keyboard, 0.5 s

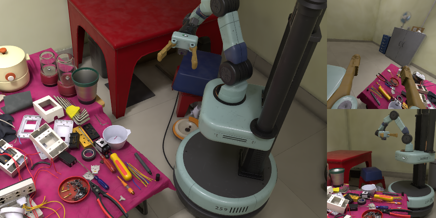R 100 707 979, -25 7 -97, -97 -2 25, 100. Camera 1391, 5 69 72, 100 -8 0

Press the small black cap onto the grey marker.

> f20
